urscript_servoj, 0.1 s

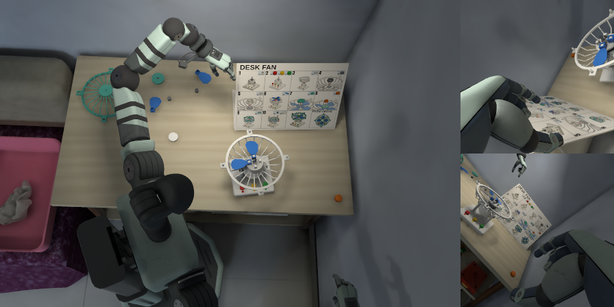R joints 151 74 40 89 47 -60 -115, 461 -331 311, 13 36 -92, 33 86 39, 35, tips 12 7 104, 13 72 105, 6 37 62, -9 34 55. L joints 147 83 61 79 79 -38 -128, 445 450 301, 20 -17 -96, -67 70 -26, 34, tips 12 -9 105, 13 -73 106, 5 -37 62, -8 -34 55. Torso joints 701. Base. Camera 85 -260 1580, 19 32 -93, 92 -40 5
servoj([2.6410, 1.2843, 0.7006, 1.5610, 0.8190, -1.0407, -2.0072]) # right
rq_move(145) # right
set_thumb([0.012, 0.007, 0.104]) # right
set_index([0.013, 0.072, 0.105]) # right
set_middle([0.006, 0.037, 0.062]) # right
set_ring([-0.009, 0.034, 0.055]) # right
servoj([2.5698, 1.4509, 1.0643, 1.3825, 1.3732, -0.6617, -2.2362]) # left
rq_move(149) # left
set_thumb([0.012, -0.009, 0.105]) # left
set_index([0.013, -0.073, 0.106]) # left
set_middle([0.005, -0.037, 0.062]) # left
set_ring([-0.008, -0.034, 0.055]) # left
set_torso([0.701])
set_base([0.000, 0.000, 0.0000])

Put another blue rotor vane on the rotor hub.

rq_move(144) # right
set_thumb([0.013, 0.007, 0.104]) # right
servoj([2.6120, 1.5234, 1.0561, 1.3808, 1.3967, -0.4022, -2.1504]) # left
rq_move(179) # left
set_thumb([0.012, -0.018, 0.105]) # left
set_index([0.013, -0.070, 0.105]) # left
set_base([0.000, 0.000, 0.0002])
